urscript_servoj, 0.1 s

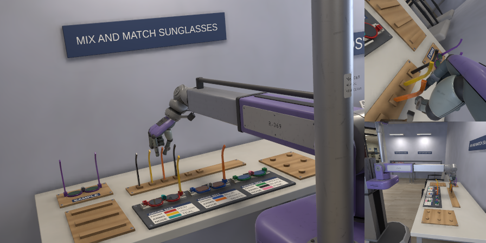R joints -3 90 294 37 -82 -94, 838 149 115, 15 1 -99, -2 100 0, 1, tips 15 33 121, 16 62 122, 6 36 86, -9 31 78, -18 32 70. Torso joints 699. Base. Camera -443 560 534, 91 -36 -22, -39 -92 -10
servoj([-0.0464, 1.5773, 0.294, 0.6525, -1.4387, -1.6413])
rq_move(253)
set_thumb([0.015, 0.033, 0.121])
set_index([0.016, 0.062, 0.122])
set_middle([0.006, 0.036, 0.086])
set_ring([-0.009, 0.031, 0.078])
set_little([-0.018, 0.032, 0.070])
set_torso([0.699])
set_base([0.000, 0.000, 0.0000])

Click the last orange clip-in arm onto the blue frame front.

servoj([-0.0468, 1.5665, 0.294, 0.6530, -1.4295, -1.6475])
rq_move(255)
set_thumb([0.015, 0.032, 0.121])
set_index([0.016, 0.063, 0.122])
set_middle([0.006, 0.036, 0.087])
set_ring([-0.009, 0.031, 0.077])
set_little([-0.017, 0.032, 0.071])
